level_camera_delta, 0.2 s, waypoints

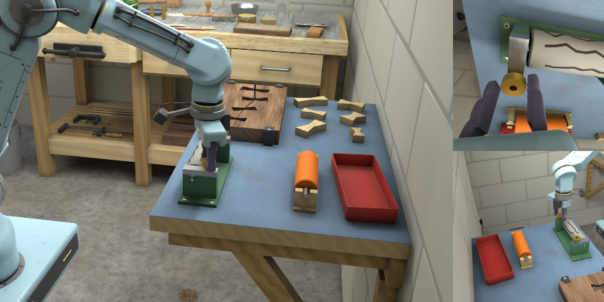R -25 480 1021, 0 100 1, -23 -1 97, 38. Camera 571, 1 42 91, 100 -3 0

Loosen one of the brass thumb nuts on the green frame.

R508500500501551501500
